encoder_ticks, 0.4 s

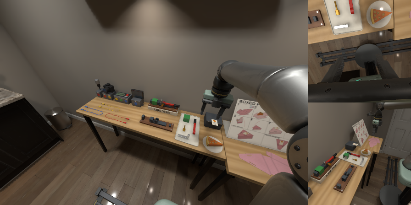R joints -12 5 -6 97 1 78 11, 469 48 327, 0 0 -100, -9 -100 0, 64. Torso joints 502. Camera 14 180 688, 75 28 -60, 35 -94 0
1910,2107,1978,3149,2054,2937,2177,64,502

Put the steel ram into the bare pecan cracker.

1872,2178,1969,3219,2065,2796,2559,44,502
